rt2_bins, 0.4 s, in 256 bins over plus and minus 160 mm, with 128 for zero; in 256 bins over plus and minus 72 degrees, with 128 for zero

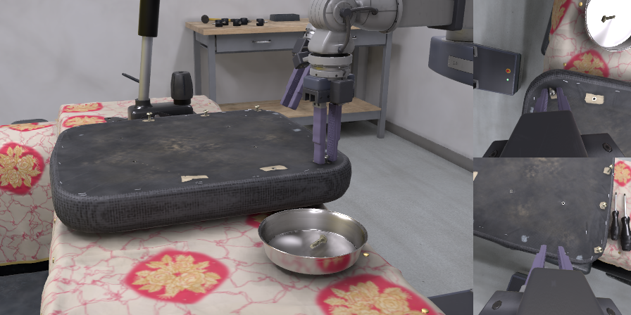R 596 -54 112, 46 10 -88, 21 -98 0, 22. L 638 227 84, 0 0 -100, 95 30 0, 18. Camera 1019 1029 378, -25 -91 -32, -96 27 -1

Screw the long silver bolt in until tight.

0 128 128 128 128 128 128 184 128 128 128 127 128 214 199
